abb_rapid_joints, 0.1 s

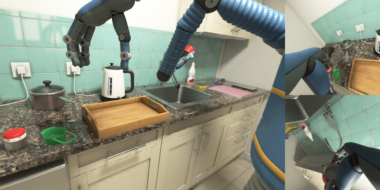R joints 113 -14 -22 100 -72 -94 44, 464 -607 329, -70 -47 54, 52 -85 -6, 78, tips 27 22 198, 37 127 200, 7 126 200, -22 119 194. L joints 131 14 51 87 97 52 -110, 787 47 311, 0 0 -100, -100 0 0, 117, tips 27 -2 198, 37 -145 200, 7 -146 199, -22 -146 194. Torso joints 344. Camera 560 548 380, 16 -93 -32, -98 -19 7
T_ROB_R: MoveAbsJ [113.0,-14.1,-21.7,99.8,-72.1,-93.7,43.9], vmax, fine, tool0;
T_ROB_R: g_MoveTo 78.5;
T_ROB_R: Set_thumb [26.9,22.0,197.9];
T_ROB_R: Set_index [36.9,126.8,199.6];
T_ROB_R: Set_middle [7.0,125.9,199.8];
T_ROB_R: Set_ring [-21.8,119.5,193.8];
T_ROB_L: MoveAbsJ [131.4,14.0,51.0,87.4,97.0,52.4,-110.4], vmax, fine, tool0;
T_ROB_L: g_MoveTo 116.8;
T_ROB_L: Set_thumb [26.8,-2.4,198.3];
T_ROB_L: Set_index [36.9,-144.5,199.9];
T_ROB_L: Set_middle [7.2,-145.6,199.5];
T_ROB_L: Set_ring [-21.9,-146.1,193.6];
Set_torso [344.3];

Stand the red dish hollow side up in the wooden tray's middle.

T_ROB_R: MoveAbsJ [119.3,-12.2,-15.8,101.4,-71.3,-90.0,50.9], vmax, fine, tool0;
T_ROB_R: g_MoveTo 63.8;
T_ROB_R: Set_thumb [28.6,54.3,192.8];
T_ROB_R: Set_index [36.1,107.0,197.5];
T_ROB_R: Set_middle [6.9,113.4,197.5];
T_ROB_R: Set_ring [-21.8,119.3,193.7];
T_ROB_L: MoveAbsJ [131.5,14.0,51.1,87.4,97.0,52.5,-110.4], vmax, fine, tool0;
T_ROB_L: g_MoveTo 101.3;
T_ROB_L: Set_thumb [26.8,-13.4,198.3];
T_ROB_L: Set_index [36.9,-140.5,199.9];
T_ROB_L: Set_middle [7.2,-140.6,199.5];
T_ROB_L: Set_ring [-21.9,-141.1,193.6];
Set_torso [343.3];
